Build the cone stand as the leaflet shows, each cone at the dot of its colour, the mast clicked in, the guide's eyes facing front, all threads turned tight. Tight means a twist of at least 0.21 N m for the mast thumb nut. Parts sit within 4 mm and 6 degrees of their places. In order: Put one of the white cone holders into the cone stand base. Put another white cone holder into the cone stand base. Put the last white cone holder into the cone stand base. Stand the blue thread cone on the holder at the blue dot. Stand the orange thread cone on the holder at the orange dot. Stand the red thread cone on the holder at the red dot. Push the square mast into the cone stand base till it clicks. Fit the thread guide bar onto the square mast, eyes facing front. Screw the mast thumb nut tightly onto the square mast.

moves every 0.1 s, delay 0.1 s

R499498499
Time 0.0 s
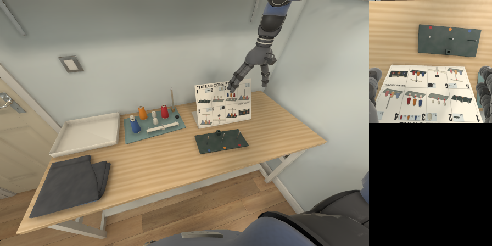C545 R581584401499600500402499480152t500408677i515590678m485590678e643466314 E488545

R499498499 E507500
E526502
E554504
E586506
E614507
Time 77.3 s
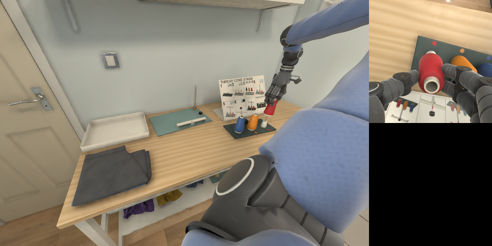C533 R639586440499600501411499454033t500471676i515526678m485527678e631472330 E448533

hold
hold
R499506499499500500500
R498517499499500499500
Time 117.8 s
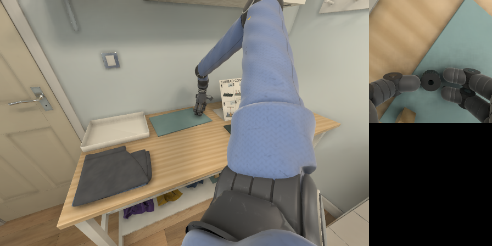C534 R535633485500600501447500415032t500472657i515527659m485527659e566485391 E448533

Rt500501500i500498500m500498500
Rt500499501i500500501m500501501
Rt500504501i500497501m500497501
Rt500504501i500496501m500496501
Rt500504500i500495500m500495500
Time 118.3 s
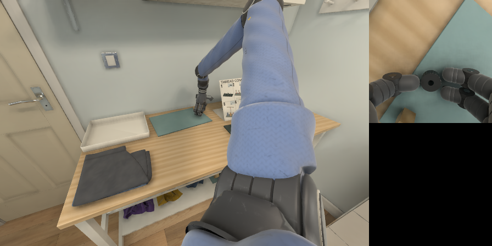C534 R535633485499600501447500415027t500475659i515525660m485524660e566485391 E448533

Rt500503500i500495500m500495500
Rt500503500i500495500m500495500
Rt500503500i500495500m500495500
Rt500499500i500499500m500499500
Rt500501498i500498498m500499498
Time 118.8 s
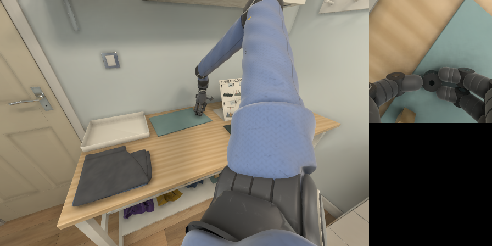C534 R535633485499600501447500415020t500477659i515520661m485519661e566485391 E448533

Rt500504497i500497498m500497498
Rt500506497i500496498m500496498
R501497498i500496498
R502487497t500505498i500495498m500495498
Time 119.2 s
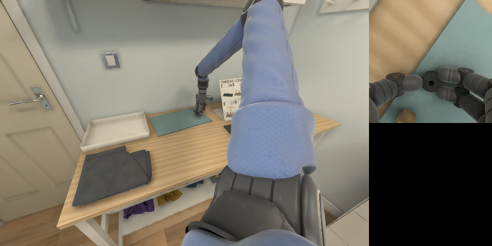C534 R535633485499600501447500415019t500478658i515520660m485519660e567485391 E448533

R505475496500499500500i500494498
R514463491500494500500
R525457485500486500500
R533457481500476500500
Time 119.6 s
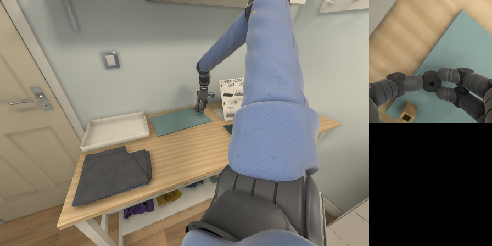C534 R539622483499600501452501412019t500478657i515519660m485519660e570475383 E448533

R536460479500469499500e498469475
R535464480499465499500e492471476
R532466481499464499500e491475478
R531469483499464500500e491478480
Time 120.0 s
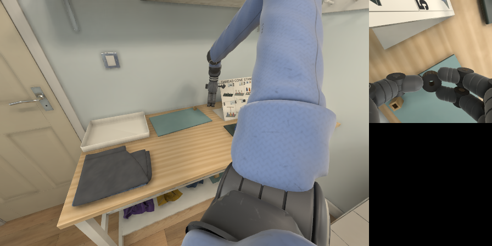C534 R554606475500600501498501400019t500478657i515519660m485519660e570460370 E448533

R531470483500463500500
R531471483500462500500
R531472484499463499500
R531472485499463499500
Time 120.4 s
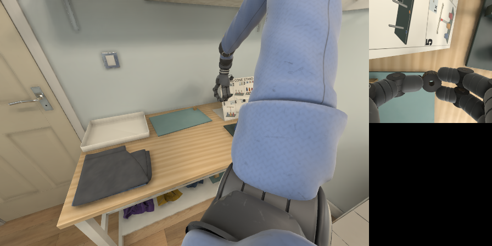C534 R567594468499600501551501414019t500478657i515519660m485519660e565450360 E448533

R531472486500463500500e506491487
R534473486500464500500e524496485
R536475484500464500500e529499486
R537476483499465500500e528500486
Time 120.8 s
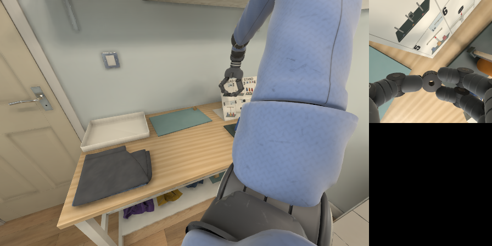C534 R582582463499600501589501454019t500478657i515519660m485519660e572445351 E448533

R537477481499467499500e529501485
R541481479500469499500e530502485
R544486476500473499500e529503485
R539494478499481499500e527506490
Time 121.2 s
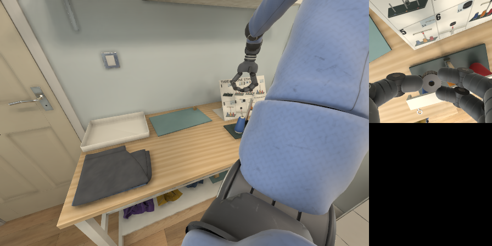C534 R599574455499600501600501501019t500478657i515519660m485519660e585444340 E448533

R530502483499491499500e525510497
R517505490e517509503
hold
hold
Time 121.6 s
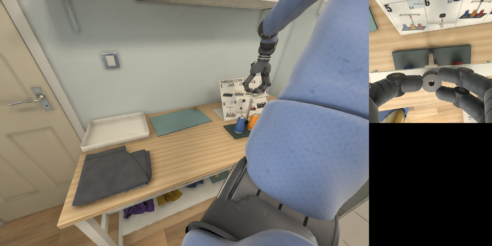C533 R609575449499600500599501513019t500478657i515519660m485519660e592446337 E448533

hold
hold
R500500499
R500502499
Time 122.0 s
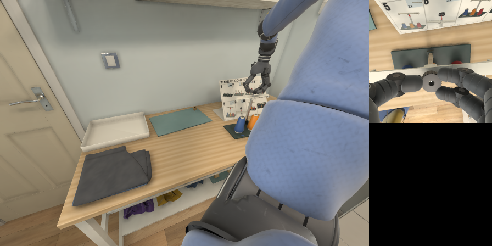C533 R609575449500600500599500513019t500478657i515519660m485519660e592446338 E448533

R499503499t500504500i500494497m500495498
R499504499
R500504498
R500504498
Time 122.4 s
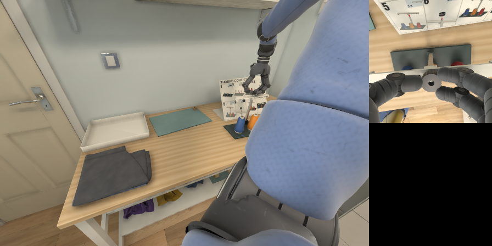C534 R609577449500600500599500513019t500477659i515519660m485519660e592447339 E448533

R500504498
R500504498
R500503498
R500498499
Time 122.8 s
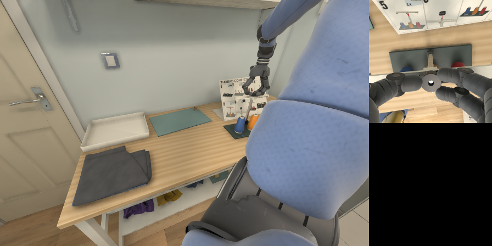C533 R609579449500600500599500513019t500477659i515519660m485519660e593447339 E448533

hold
hold
hold
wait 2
R500499498500522500500
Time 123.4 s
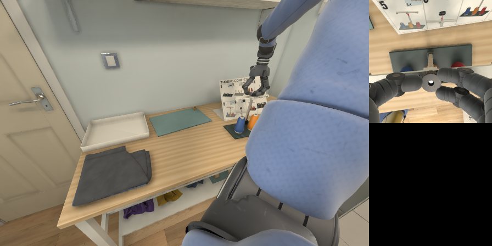C533 R609579449500600500599500513019t500477659i515519660m485519660e593447339 E448533

R500499498500544500500
R500499499500553500500
R500499499500553500500
R499499499500553500500
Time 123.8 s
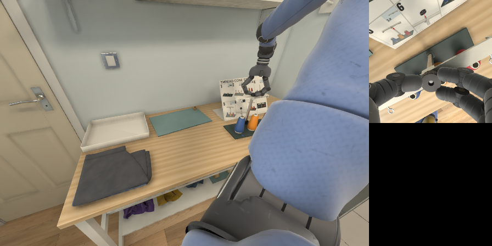C533 R609579449500600500588500453019t500477659i515519660m485519660e603453338 E448533

R499499499500554500500t500505498
R499499498500554500500
R500499498500553500500
R499499499500553500500
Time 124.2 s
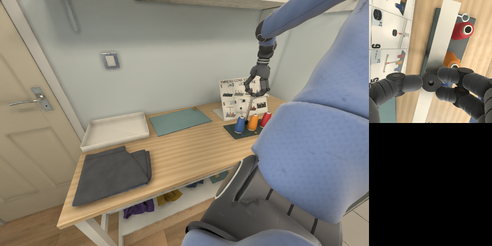C534 R609579449499600501527501404019t500477659i515519660m485519660e614460337 E448533

R499499499500552500500
R499499499500552500500
R499499498500551500500
R499499499500551499500
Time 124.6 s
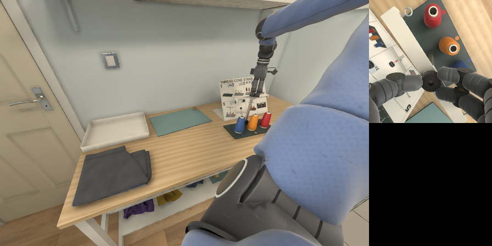C533 R609579449499600501451501413019t500477659i515519660m485518660e623469338 E448533

R499499499499551500500
R499499499500551500500
R499500499500551500500
R499499498500550500500
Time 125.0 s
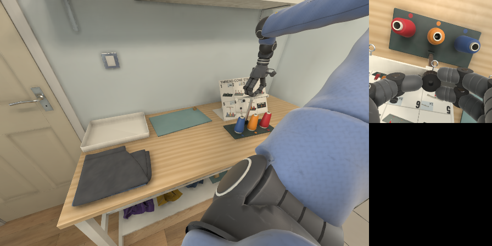C534 R609579449500600501404500471019t500477659i515519660m485518660e630477339 E448533

R498499499500551500500
R498499499500548500500
R499499499499545500500e501509509
R499499499499543500500e495500507
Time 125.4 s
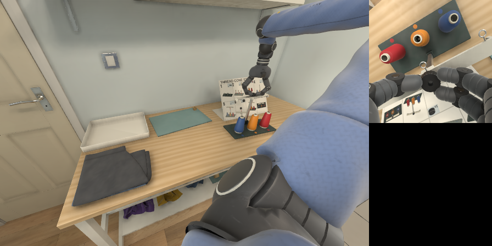C534 R609579449500600501410499544019t500477659i515518660m485518660e633483340 E448533

R498499499500543499500
R499499498500543499500e498502505
R499499499500543500500e496499505
R499499499500542500500
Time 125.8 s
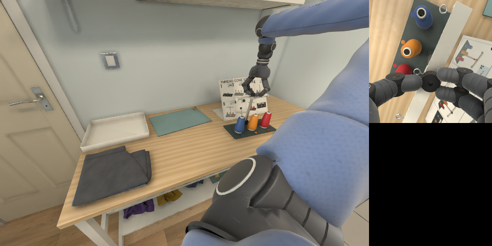C534 R609579449500600500454500589019t500477659i515518660m485518660e632482341 E448533

R499499499500543500500e499503504
R499499499501542500500e497499503
R498499498501542500500t500506497i500496498
R499499499500542500500
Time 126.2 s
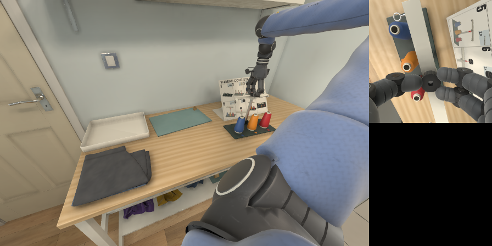C534 R609579449500600500516500599019t500477659i515518660m485519660e633482341 E448533

R499499499500543500500e498502506
R498499499500539500500e495496504
R498499498500524500500
R499499499
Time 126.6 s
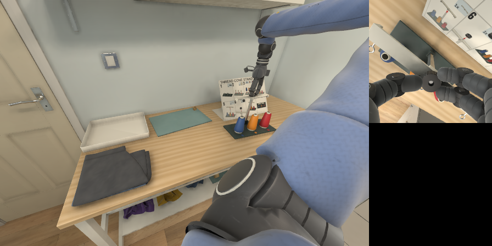C533 R609579449500600500568500573019t500478658i515519660m485519660e633483341 E448533

hold
hold
Rt500504498i500496498m500496498e496499504
R499499499500499500500t500501500i500499500m500499500e493494503
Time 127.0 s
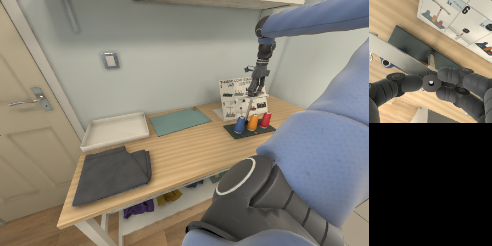C533 R609579449500600500570500571019t500477658i515519660m485519660e633482341 E448533

R499499499500498500500t500499500i500501500m500501500e492493503
R500499499500495500500t500497500i500502500m500502500e492492503
R500499499500479500500t500496500i500504500m500504500e490490502
R500499499500461500500
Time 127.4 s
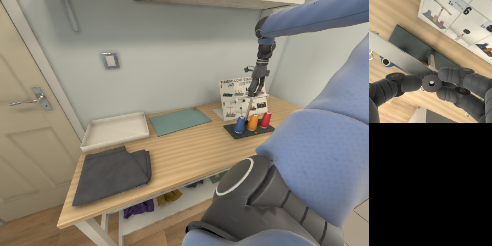C533 R609579449500600500565500576023t500475658i515521660m485521660e629477340 E448533

R500498498500451500500t500499500
R501497498500449501500i500502500e485484501
R501498498500452501500i500501500m500501500
R500498499500457500500e492494503
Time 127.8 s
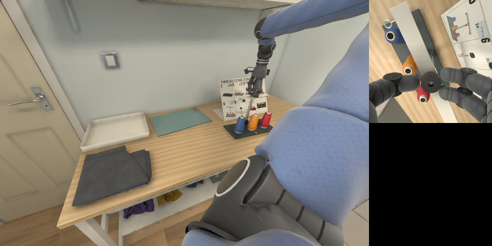C533 R609579449500600500499500600028t500474658i515524660m485524660e623469339 E448533

R500498499501457500500
R500499499500453500500
R500498499500450500500
R500497499500448500500e480484503
